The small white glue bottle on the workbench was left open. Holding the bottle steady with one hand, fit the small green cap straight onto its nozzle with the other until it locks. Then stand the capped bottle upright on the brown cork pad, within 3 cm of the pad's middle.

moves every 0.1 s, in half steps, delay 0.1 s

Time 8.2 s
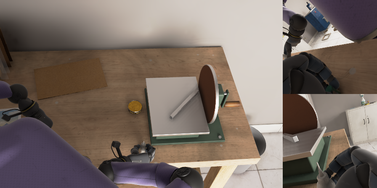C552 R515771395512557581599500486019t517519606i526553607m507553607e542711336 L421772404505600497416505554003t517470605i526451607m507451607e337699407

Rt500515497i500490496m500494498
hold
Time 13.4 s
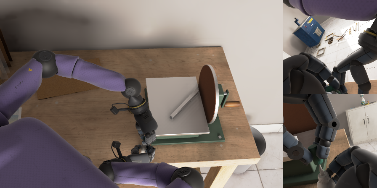C552 R515771395512557581599500486015t518521605i526552607m507552607e542711336 L514754397503600496434505575002t517470605i526452606m507452606e430695427

L498510498
L498510498
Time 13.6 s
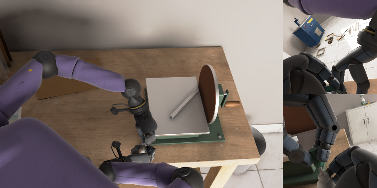C552 R515771395512557581599500486015t518521605i526552607m507552607e542711336 L514755397503600496435505575002t517470605i526452606m507452606e430696427

L498508498
L498508498
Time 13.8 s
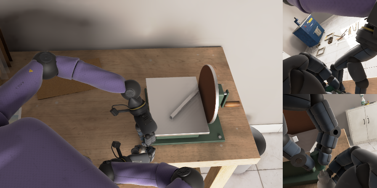C552 R515771395512557581599500486015t518521605i526552607m507552607e542711336 L514756397503600496435505575002t517470605i526452606m507452606e430696427

L498508498
L498508498
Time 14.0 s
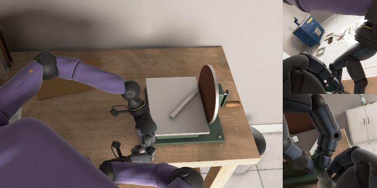C552 R515771395512557581599500486015t518521605i526552607m507552607e542711336 L514757397503600496435505575002t517470605i526452606m507452606e430697427

L498506498e502502498
L498504498e502500498
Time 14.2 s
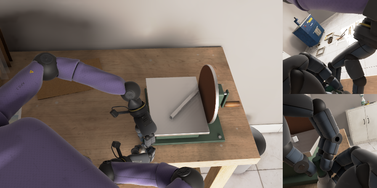C552 R515771395512557581599500486015t518521605i526552607m507552607e542711336 L514758397503600496434505575002t517470605i526452606m507452606e430697427

L498504498t501485495i500510495e502504498
L498506498t501484494i500511494m500506497e502508498
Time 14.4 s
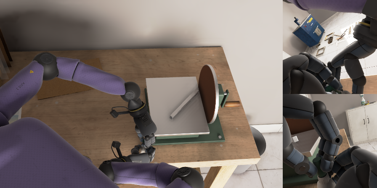C552 R515771395512557581599500486015t517521605i526552607m507552607e542711336 L514758397504600496434505575002t517470605i526452606m507452606e430697426

L498508498t502482493i500512494m500507497e502508498
L496510498t502481493i500513494e504508498
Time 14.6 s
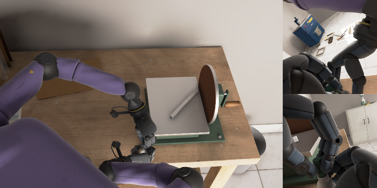C552 R515771395512557581599500486015t517521605i526552607m507552607e542711336 L514759397504600496434505575002t517470605i526452606m507452606e430697426

L496510498i500512494
L496512498
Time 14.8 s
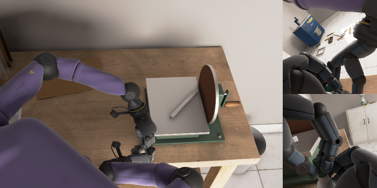C552 R515771395512557581599500486015t517521605i526552607m507552607e542711336 L514759397504600496434505575002t517470605i526452606m507452606e430697426

L498512498
L498514498
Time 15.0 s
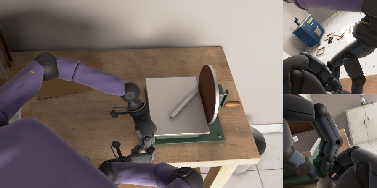C552 R515771395512557581599500486015t517521605i526552607m507552607e542711336 L514759397504600496434505575001t517470605i526452606m507452606e430697426

L496516498
L498498498
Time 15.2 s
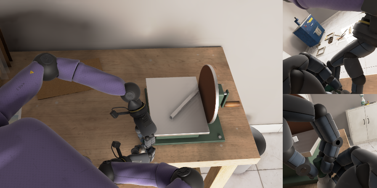C552 R515771395512557581599500486015t517521605i526552607m507552607e542711336 L514759397504600496434505575001t517470605i526452606m507452606e430698426

hold
hold
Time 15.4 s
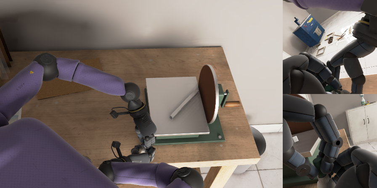C552 R515771395512557581599500486015t517521605i526552607m507552607e542711336 L514759397503600496434505575002t517470605i526452606m507452606e431697426

hold
hold
